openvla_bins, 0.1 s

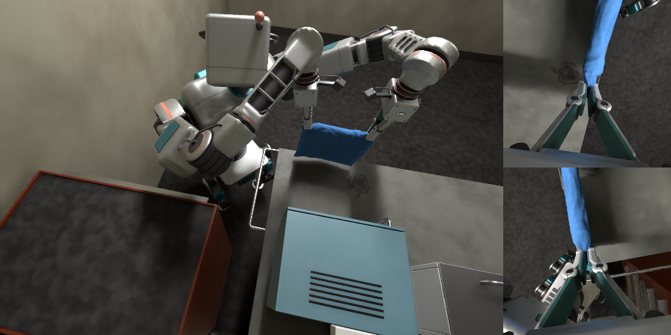R 186 -146 750, 24 52 82, -19 86 -48, 4. L 388 -107 734, -3 49 87, 20 -85 48, 4. Camera 1723, 2 -49 -87

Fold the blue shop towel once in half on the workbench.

125 145 129 128 128 129 0 125 145 130 128 128 128 0
